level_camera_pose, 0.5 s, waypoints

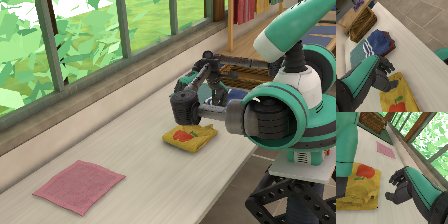R 38 737 1571, -16 97 -20, -82 -24 -52, 29, tips 15 25 124, 21 69 125, 4 69 125, -12 70 122, -28 71 109. L 173 740 1475, -17 97 -20, -54 -26 -80, 29, tips 15 -25 124, 21 -69 125, 4 -69 125, -12 -70 122, -28 -72 110. Base. Camera 880, -3 45 89, 100 7 0
R510684643484597480418476448029t500500500i500500500m500500500r500500500l500500500 L543685619483597480446474420029t500500500i500500500m500500500r500500500l500500500 B500500500

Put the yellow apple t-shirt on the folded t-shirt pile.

R506685638488598484420481444031t500499500i500501500m500501500r500501500l500501500 L540685615488598483460480411031t500501500i500499500m500499500r500499500l500499500
